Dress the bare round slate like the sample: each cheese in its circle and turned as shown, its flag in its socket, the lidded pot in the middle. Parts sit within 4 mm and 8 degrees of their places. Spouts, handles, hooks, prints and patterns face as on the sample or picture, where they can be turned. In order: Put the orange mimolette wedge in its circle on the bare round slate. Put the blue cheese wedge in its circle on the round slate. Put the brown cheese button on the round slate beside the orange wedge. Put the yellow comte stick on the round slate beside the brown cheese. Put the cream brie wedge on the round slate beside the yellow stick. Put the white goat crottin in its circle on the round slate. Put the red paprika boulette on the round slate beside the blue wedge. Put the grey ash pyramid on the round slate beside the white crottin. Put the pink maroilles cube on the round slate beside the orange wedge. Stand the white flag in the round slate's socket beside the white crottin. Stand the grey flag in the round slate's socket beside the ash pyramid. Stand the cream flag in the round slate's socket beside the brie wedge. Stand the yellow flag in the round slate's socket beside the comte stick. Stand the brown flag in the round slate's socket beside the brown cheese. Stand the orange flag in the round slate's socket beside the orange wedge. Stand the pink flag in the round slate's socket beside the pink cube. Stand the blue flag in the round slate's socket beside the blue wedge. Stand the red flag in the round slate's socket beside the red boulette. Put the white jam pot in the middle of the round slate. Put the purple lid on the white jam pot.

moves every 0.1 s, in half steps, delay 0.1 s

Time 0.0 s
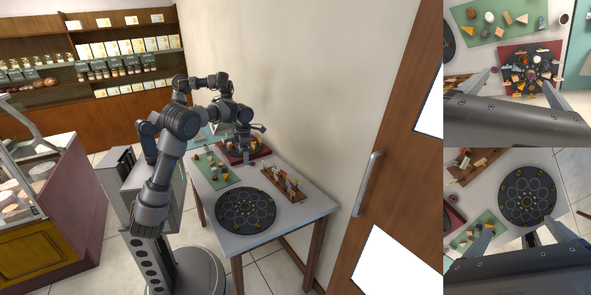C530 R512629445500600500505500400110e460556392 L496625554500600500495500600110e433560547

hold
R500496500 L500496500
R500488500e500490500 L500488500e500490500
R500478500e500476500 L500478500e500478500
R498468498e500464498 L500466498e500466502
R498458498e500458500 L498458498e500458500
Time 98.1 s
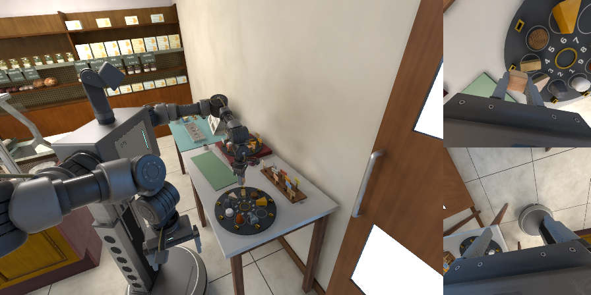C530 R455632328500600500406500465110e412544288 L510682460499600500459500409033e486586509

L561500370498512498500e498510344
L560504374500510498500
L553514391500508498500
L542528411500504500500e452550341
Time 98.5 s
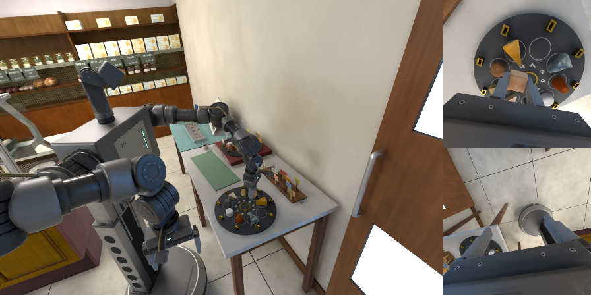C530 R455632328500600500406500465110e413544288 L522682434499600500451500413033e486588477

L532536436500502498500e447558366
L520536463
L511534491500502498500
L504528502
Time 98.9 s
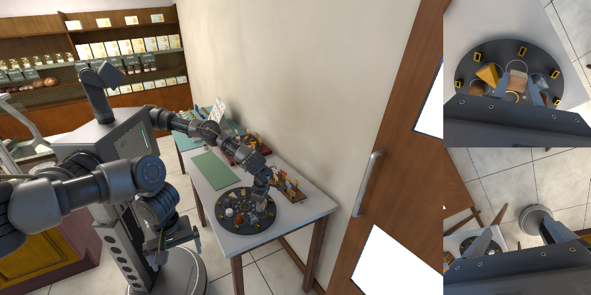C530 R455632327500600500406500465110e413544288 L528689419500600500449500414033e475601449

L502518502
L502510502500500498500
hold
hold
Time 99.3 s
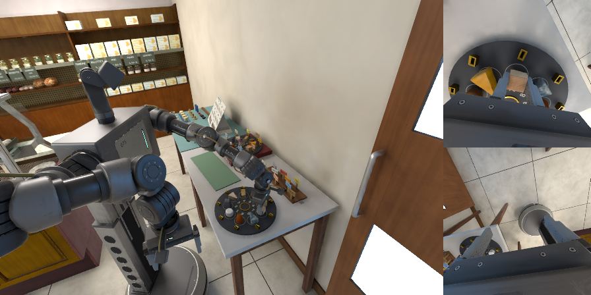C530 R455632328500600500406500465110e413544288 L529692420500600500448500414033e474603448

L500500502
hold
hold
hold
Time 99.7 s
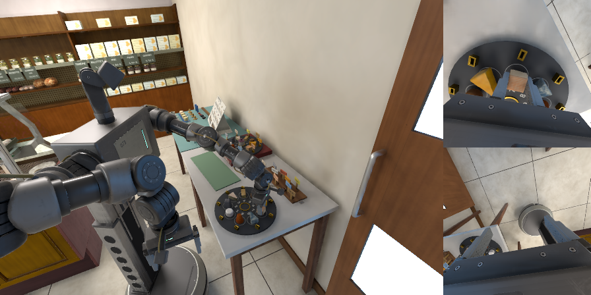C530 R455632328500600500406500465110e413544288 L528693420500600500448500414033e474603448

hold
L502504500
L504510502
L502514502
L502514500
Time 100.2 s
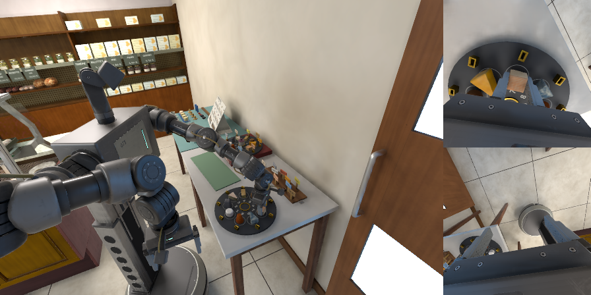C530 R455632328500600500406500465110e413544288 L529694420500600500448500414033e474604448

L500508500
hold
hold
hold
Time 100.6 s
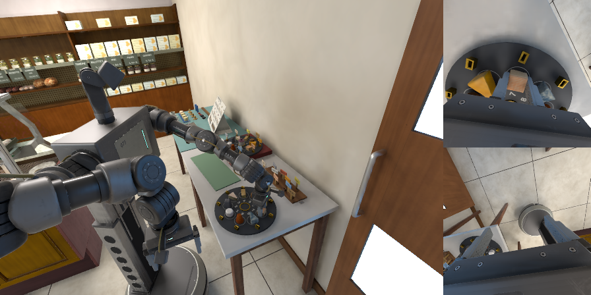C530 R455632328500600500406500465110e413544288 L529695420500600500448500414033e473606447

L500500500500498500509
hold
hold
hold
hold
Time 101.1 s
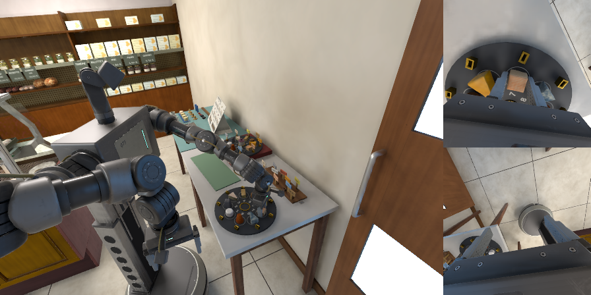C530 R455632328500600500406500465110e413544288 L529695420500600500449500414042e473606447

hold
L500482502e513474513
L498464504e523456522
L489448517
L474440528
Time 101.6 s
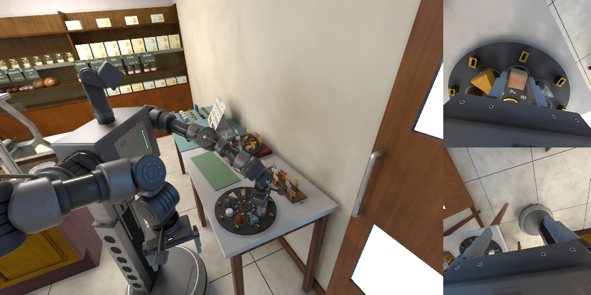C530 R455632328500600500406500465110e413544288 L529692420500600500449500414042e475602449

L467430540
L452438555
L439448570
L426454583
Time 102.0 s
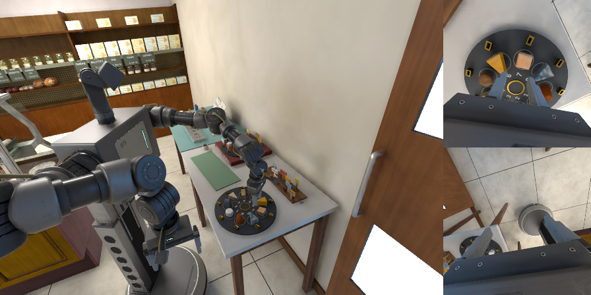C530 R455632328500600500406500465110e413544288 L523680428501600500449501414042e484587470

L415456597
L409456606e498458644
L404458612e485440631
L402458612e476440625
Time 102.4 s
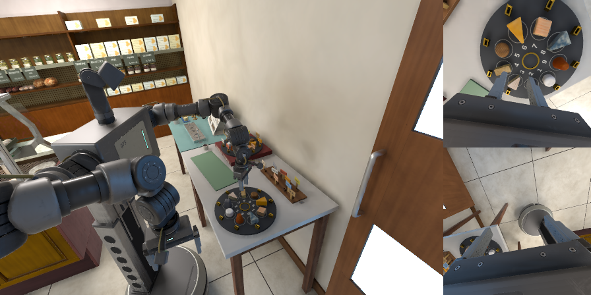C530 R455632328500600500406500465110e413544288 L506670448501600500449501414042e486575504

L400458612
L403458608
L407462604
L422468589
